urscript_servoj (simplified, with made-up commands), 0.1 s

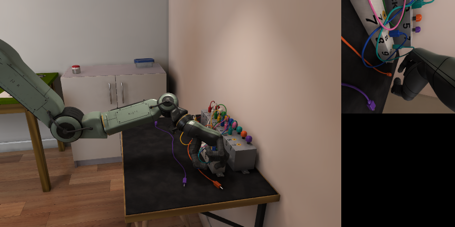R joints 5 30 75 -46 -66 -5, 749 -226 49, -12 -73 -67, 98 -19 4, 9, tips 22 36 129, 24 76 130, 7 52 90, -14 48 80. Torso joints 538. Base. Camera 443 -872 529, 24 90 -38, 97 -25 0
servoj([0.0824, 0.5198, 1.3013, -0.8028, -1.1519, -0.0914])
rq_move(235)
set_thumb([0.022, 0.036, 0.129])
set_index([0.024, 0.076, 0.130])
set_middle([0.007, 0.052, 0.090])
set_ring([-0.014, 0.048, 0.080])
set_torso([0.538])
set_base([0.000, 0.000, 0.0000])

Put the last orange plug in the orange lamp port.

servoj([0.0904, 0.5264, 1.2778, -0.8084, -1.1408, -0.0764])
rq_move(229)
set_thumb([0.022, 0.034, 0.129])
set_index([0.024, 0.078, 0.130])
set_ring([-0.014, 0.048, 0.079])
